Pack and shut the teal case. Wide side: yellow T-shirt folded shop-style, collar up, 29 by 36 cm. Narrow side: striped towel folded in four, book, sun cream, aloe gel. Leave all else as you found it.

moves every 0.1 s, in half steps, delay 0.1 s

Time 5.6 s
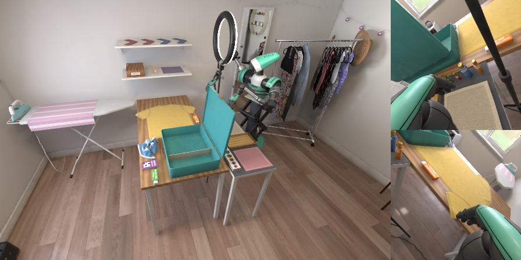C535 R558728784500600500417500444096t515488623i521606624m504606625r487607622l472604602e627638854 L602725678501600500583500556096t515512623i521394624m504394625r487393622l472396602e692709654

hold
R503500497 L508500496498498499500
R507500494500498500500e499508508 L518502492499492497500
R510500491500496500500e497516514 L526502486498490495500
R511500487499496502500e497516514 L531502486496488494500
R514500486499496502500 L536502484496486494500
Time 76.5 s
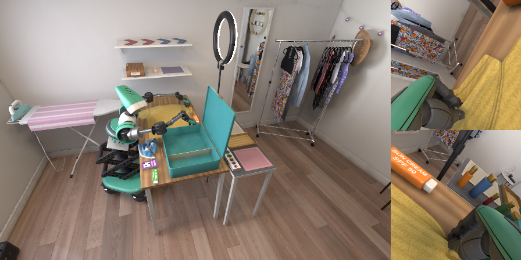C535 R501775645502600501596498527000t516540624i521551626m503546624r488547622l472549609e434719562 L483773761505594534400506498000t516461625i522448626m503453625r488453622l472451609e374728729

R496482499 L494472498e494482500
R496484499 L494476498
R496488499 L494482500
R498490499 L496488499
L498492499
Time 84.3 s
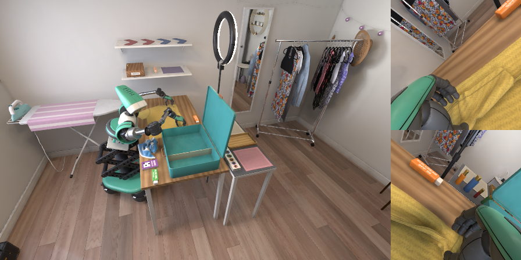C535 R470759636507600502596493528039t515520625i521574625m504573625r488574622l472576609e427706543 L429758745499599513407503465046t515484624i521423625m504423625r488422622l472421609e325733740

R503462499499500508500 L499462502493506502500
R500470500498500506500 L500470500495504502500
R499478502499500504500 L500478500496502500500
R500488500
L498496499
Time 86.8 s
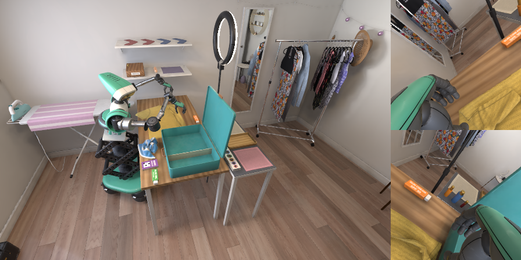C535 R470722636501600501596499528039t515520625i521574625m504573625r488574622l472576609e424701549 L428721745498600507405501469046t515484624i521423625m504423625r488422622l472421609e328705738

Re501518509
R504504501
hold
hold
B497499500
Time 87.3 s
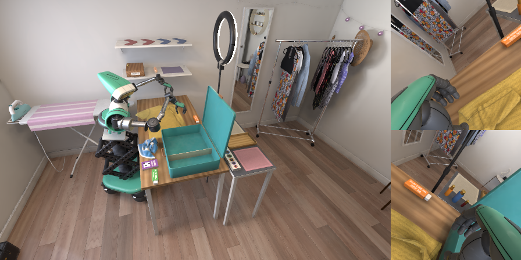C535 R471723636500600500596500528039t515520625i521574625m504573625r488574622l472576609e424704551 L429722745498600506405500469046t515484624i521423625m504423625r488422622l472421609e328705738

B488498501
B474495502
B459492503
B449490503
B446490503
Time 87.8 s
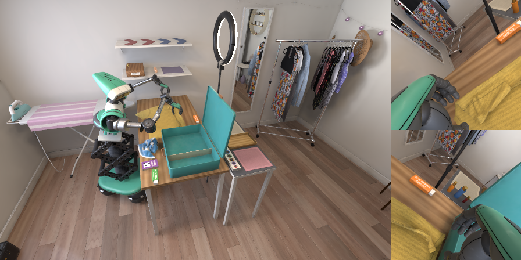C535 R459723631499600500596501529039t515520625i521574625m504573625r488574622l472576609e415704547 L417722741497600506405499468046t515484624i521423625m504423625r488422622l472421609e318705733

R497496497 B448490503
B455492503
B466494502
B481496501
hold
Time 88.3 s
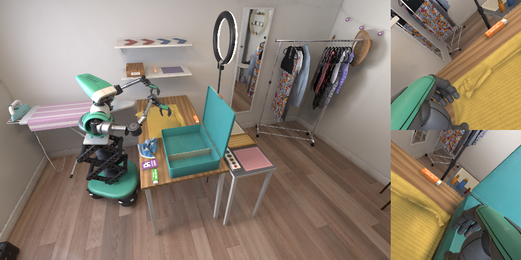C535 R435722621500600500596500530039t515520625i521574625m504573625r488574622l472576609e391704537 L391721730498600507406500467046t515484624i521423625m504423625r488422622l472421609e293705722

hold
hold
hold
hold
hold
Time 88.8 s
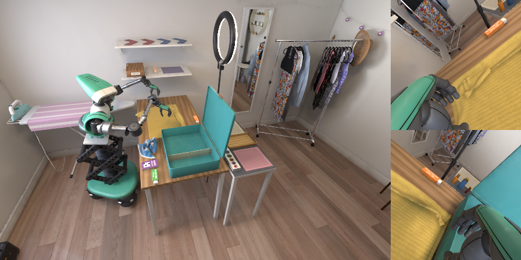C535 R436723621500600500596500530039t515520625i521574625m504573625r488574622l472576609e391704536 L392722730497600506406500467046t515484624i521423625m504423625r488422622l472421609e292705721

hold
hold
hold
hold
R486506497 L487508495
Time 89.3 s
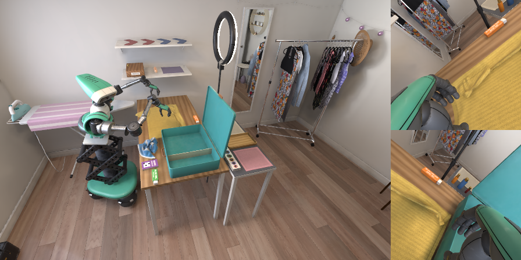C535 R436723621500600500596500530039t515520625i521574625m504573625r488574622l472576609e390704536 L392722730498600506406500467046t515484624i521423625m504423625r488422622l472421609e292705721

R472514496 L473518492502500501500
R457522495 L461528490504500500500
R445528492501502498500 L451536488504500500500
R435534491 L442542485504500500500
R429540491 L436546483504500500500
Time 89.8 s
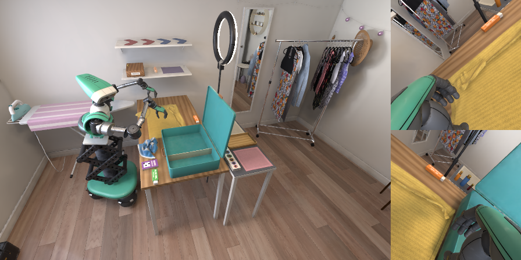C535 R425728620501600501596499529039t515520625i521574625m504573625r488574622l472576609e390708532 L383729728498600510406501467046t515484624i521423625m504423625r488422622l472421609e281703721

R428542492498500499500 L432550481506500500500
R431544491498502499500e495518485 L432552481506500502500
R434552493e495520485 L434554482504500501500
R443560492e492526486 L437556485504500500500
R455570494500500500500e492534488 L443560487506500500500
